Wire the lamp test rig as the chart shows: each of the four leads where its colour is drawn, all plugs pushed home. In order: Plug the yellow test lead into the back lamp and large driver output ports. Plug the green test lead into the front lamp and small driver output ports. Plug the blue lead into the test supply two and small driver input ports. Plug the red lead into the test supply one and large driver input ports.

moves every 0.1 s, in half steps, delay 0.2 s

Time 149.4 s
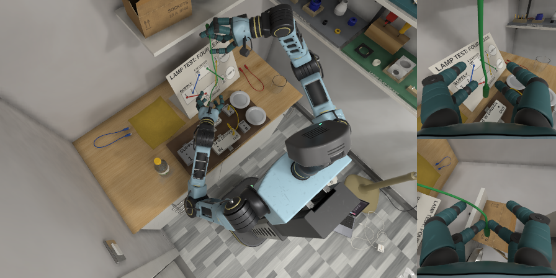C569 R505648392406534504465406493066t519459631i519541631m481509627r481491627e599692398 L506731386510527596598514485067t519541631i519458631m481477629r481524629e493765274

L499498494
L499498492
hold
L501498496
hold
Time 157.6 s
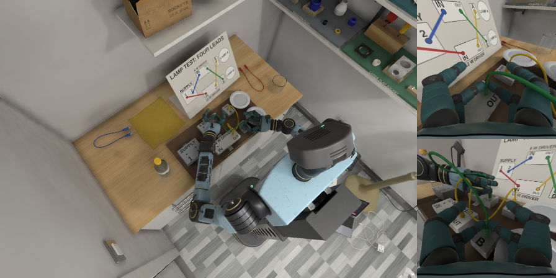C569 R553790384403514518518501598067t519459631i519541631m481509627r481491627e663765327 L514789396519525595598497481067t519541631i519458631m481491627r481509626e497768268

hold
hold
R499508502 L499514502
R500504500 L500508500
R501500498 L503502500
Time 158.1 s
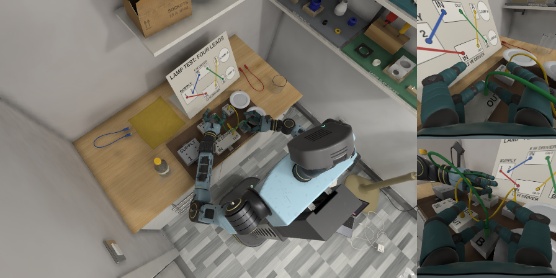C569 R553790384403514518518501598067t519459631i519541631m481509627r481491627e663765327 L514789395519524595598498481067t519541631i519458631m481491627r481509626e497768268

R502496497 L503498500
L504498498
L502498497
R502498497
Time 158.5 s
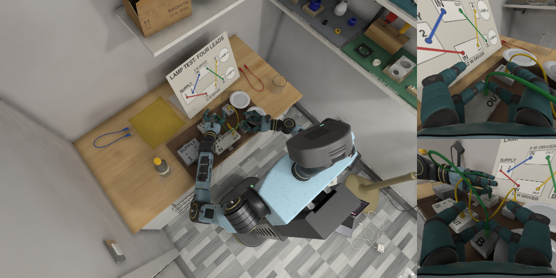C569 R553789384403515518518501598067t519459631i519541631m481509627r481491627e664764327 L514789396519526595598497481067t519541631i519458631m481491627r481509626e498769267

hold
hold
hold
hold
